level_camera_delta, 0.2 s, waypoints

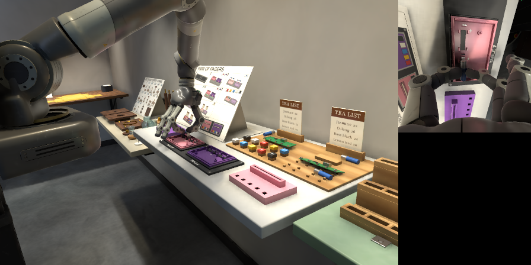R -75 298 1012, -11 98 -17, -86 -17 -48, 6, tips 0 -17 158, 30 98 175, 0 12 160, -30 98 175. Base. Camera 327, -2 29 96, 100 7 0

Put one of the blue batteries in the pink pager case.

R501505501500500500494t500505496i500500500m500491496r500500500 B500500500
